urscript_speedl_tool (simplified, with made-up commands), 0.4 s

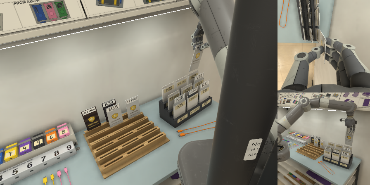R 315 344 986, -25 94 24, -53 -34 78, 0, tips 0 -10 175, 30 9 178, 0 9 178, -30 10 177. Camera 735, -6 53 85, 99 11 0

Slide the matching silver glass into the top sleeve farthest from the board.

speedl(in_tool([-0.004, -0.014, 0.046, 0.00, 0.01, 0.00]), a=5)
rq_move(255)
set_thumb([0.000, 0.000, 0.000])
set_index([0.000, 0.000, 0.000])
set_middle([0.000, 0.000, 0.000])
set_ring([0.000, 0.000, 0.000])
